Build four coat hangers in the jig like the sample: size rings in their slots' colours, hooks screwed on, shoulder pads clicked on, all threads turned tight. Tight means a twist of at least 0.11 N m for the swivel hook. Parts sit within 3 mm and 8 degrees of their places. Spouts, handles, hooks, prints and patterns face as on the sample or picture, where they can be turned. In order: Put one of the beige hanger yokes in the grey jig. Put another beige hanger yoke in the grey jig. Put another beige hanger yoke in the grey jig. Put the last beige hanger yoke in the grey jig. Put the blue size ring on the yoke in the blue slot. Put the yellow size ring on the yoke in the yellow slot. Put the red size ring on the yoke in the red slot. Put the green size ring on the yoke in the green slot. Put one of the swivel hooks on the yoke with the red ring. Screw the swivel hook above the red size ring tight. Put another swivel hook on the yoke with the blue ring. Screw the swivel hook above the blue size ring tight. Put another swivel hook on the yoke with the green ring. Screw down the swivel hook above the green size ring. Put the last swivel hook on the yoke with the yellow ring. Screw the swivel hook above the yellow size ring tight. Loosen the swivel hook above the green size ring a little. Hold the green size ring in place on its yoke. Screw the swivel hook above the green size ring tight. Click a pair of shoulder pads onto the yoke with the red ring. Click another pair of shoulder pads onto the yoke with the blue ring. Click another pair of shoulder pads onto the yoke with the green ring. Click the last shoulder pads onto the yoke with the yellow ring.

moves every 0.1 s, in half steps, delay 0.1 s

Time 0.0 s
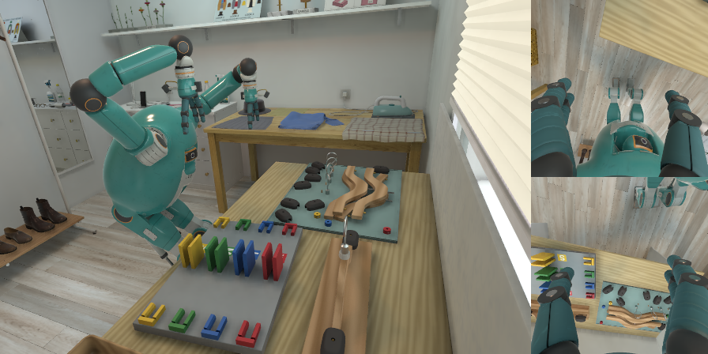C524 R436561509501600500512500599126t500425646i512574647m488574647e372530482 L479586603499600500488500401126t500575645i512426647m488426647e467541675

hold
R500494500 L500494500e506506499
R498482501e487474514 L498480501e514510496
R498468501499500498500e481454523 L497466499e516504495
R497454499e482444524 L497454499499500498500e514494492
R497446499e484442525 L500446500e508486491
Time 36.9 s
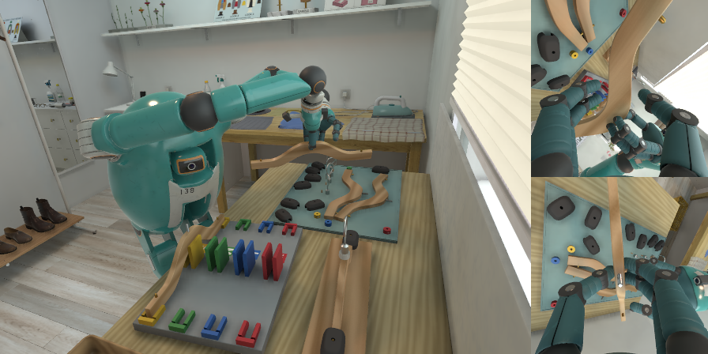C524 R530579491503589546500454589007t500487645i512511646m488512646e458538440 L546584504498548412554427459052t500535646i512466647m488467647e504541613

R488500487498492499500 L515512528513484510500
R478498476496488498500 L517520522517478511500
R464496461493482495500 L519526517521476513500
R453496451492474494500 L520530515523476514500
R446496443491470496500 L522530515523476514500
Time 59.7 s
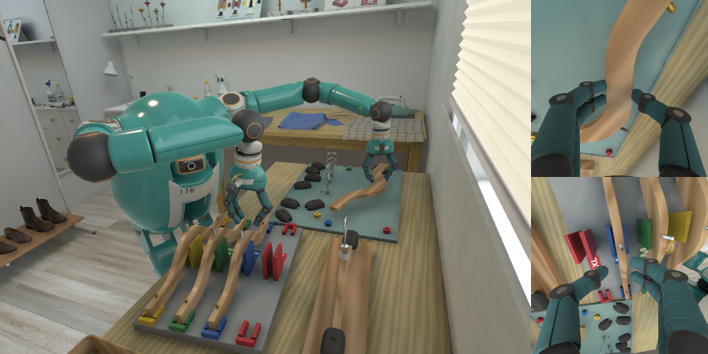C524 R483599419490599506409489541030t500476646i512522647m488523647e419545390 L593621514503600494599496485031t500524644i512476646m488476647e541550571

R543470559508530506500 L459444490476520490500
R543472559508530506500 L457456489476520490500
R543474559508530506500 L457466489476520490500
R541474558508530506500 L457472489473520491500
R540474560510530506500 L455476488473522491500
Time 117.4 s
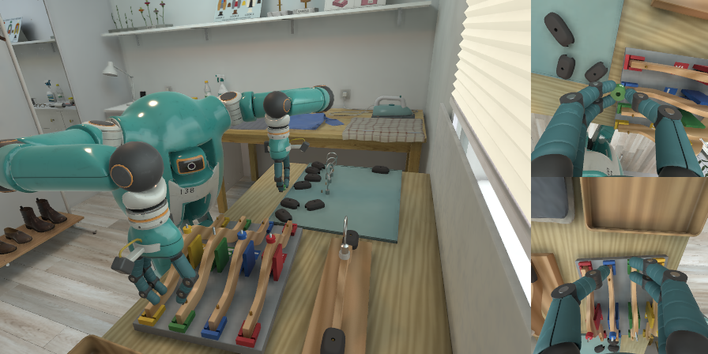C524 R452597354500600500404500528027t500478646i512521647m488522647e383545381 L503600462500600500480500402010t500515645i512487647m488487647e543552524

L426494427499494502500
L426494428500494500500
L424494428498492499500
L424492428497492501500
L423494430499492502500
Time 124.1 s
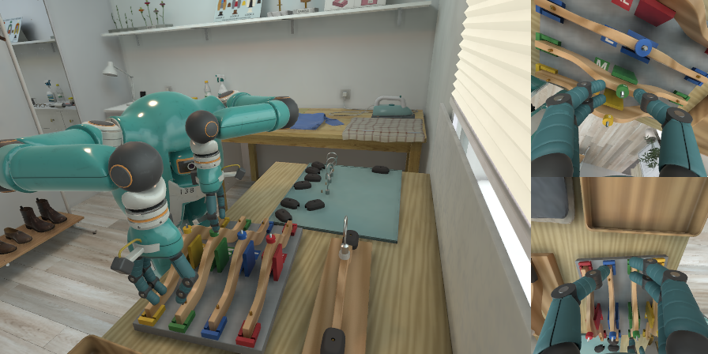C524 R452597354500600500404500528027t500478646i512521647m488522647e383545381 L464601421500600502505502400041t500530646i512472647m488472647e510551478

L574506561502512501500
L579506567500514500500
L580506569500514500500
L579506571500514500500
L578506573501516498500
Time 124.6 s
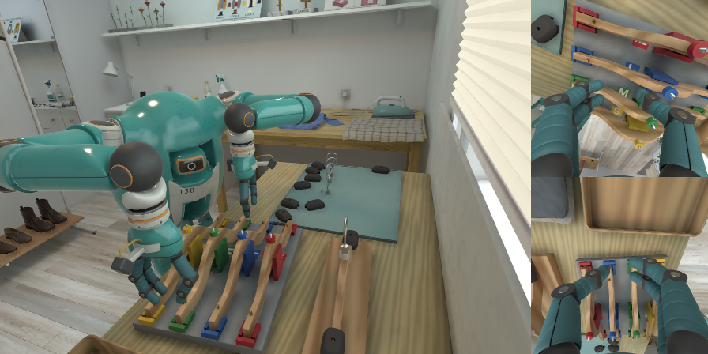C524 R452597354500600500404500528027t500478646i512521647m488522647e383545381 L484601438500600502493502400044t500531646i512470647m488471647e529553496

L575508574501516498500
L575508576502514501500
L573508580502514501500
L571506581500516500500
L570506583501516498500
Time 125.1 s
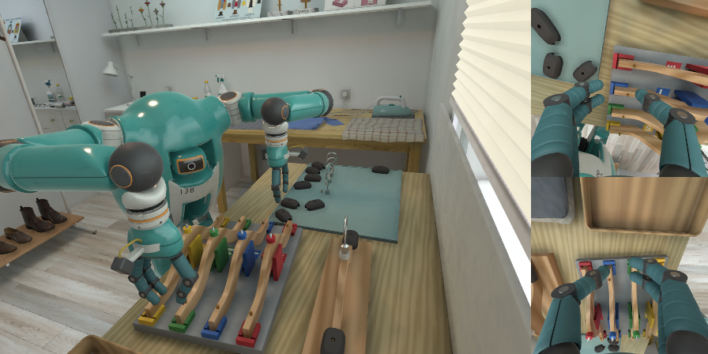C524 R452597354500600500404500528027t500478646i512521647m488522647e383545381 L505603459500600501479501402044t500531646i512470647m488471647e542554522

L567506584501514498500
L565508583502514501500
L563508584502516501500
L558506584500516500500
L556506586500514500500
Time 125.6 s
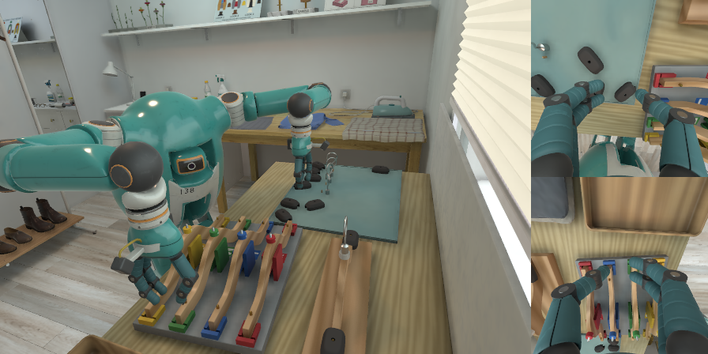C524 R452597354500600500404500528027t500478646i512521647m488522647e383545381 L523605482500600501464501407044t500531646i512470647m488471647e545553552

L557506588501514498500e470464600
L553508591501516498500
L550508594500516500500
L549506596502514501500
L549506596502516501500
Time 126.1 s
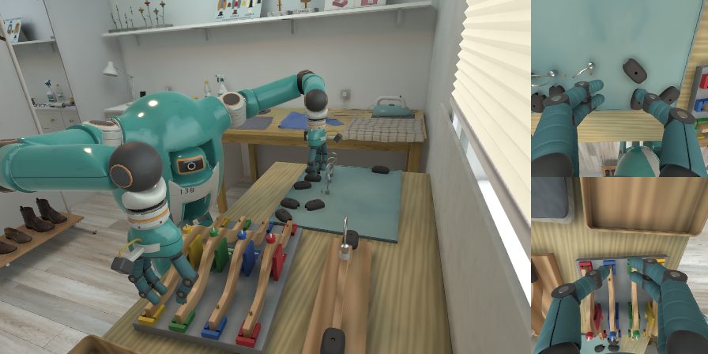C524 R452597354500600500404500528027t500478646i512521647m488522647e383545381 L538607507500600501451501413044t500531646i512470647m488471647e536544581

L547508597500516500500
L543506600501516498500
L541506601501516498500
L539506600500516500500
L537506599502516501500e448472531
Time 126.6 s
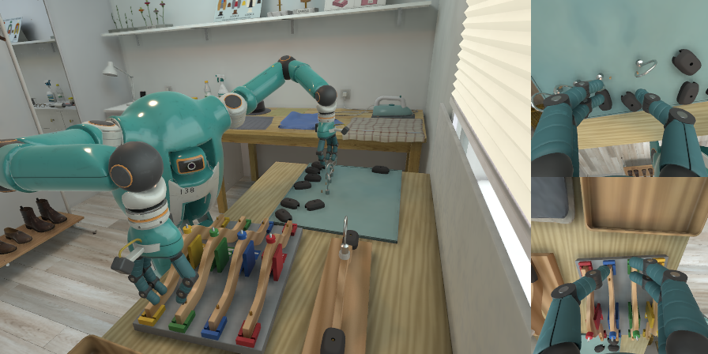C524 R452597354500600500404500528027t500478646i512521647m488522647e383545381 L550609534500600500440501420044t500531646i512470647m488471647e519530598

L534508601502514501500e455480525
L533508600500514500500e459482520
L529506598500514500500e465484518
L523504585500514500500
L519504570502512501500
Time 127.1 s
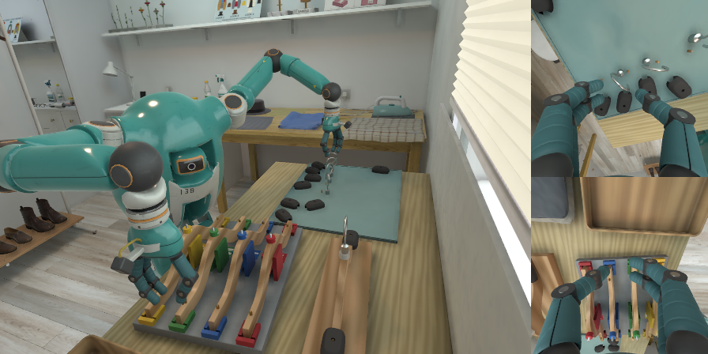C524 R452596354500600500404500528027t500478646i512521647m488522647e383545381 L559611561500600500430500429044t500531646i512470647m488471647e506524605

L514504551
L509502532501504498500
L503500514
hold
hold
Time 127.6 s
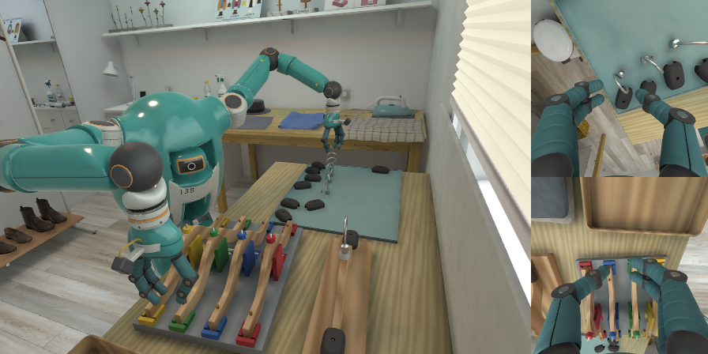C524 R452597354500600500404500528027t500478646i512521647m488522647e383545381 L563612574501600500425500434044t500531646i512470647m488471647e503522606

hold
hold
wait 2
L500500500499488502500t500505500i500495500m500494500
L500500500499474502500
L500500500500460500500
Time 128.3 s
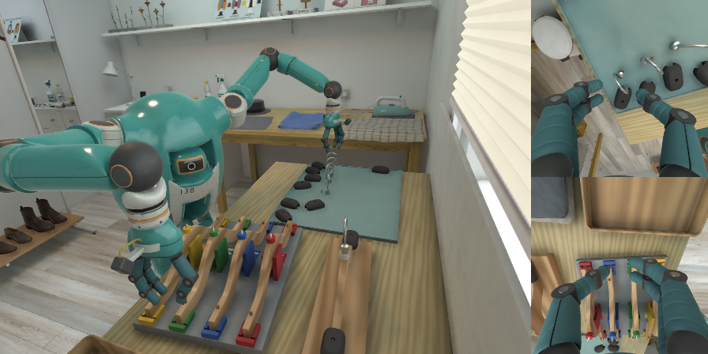C524 R452597354500600500404500528027t500478646i512521647m488522647e383545381 L563612573500600500429500429049t500533646i512468647m488468647e503522606

L501500498500448500500
L500502500500440500500
L500502500500438500500
L500500500501440498500e498498499
L500498500499440497500
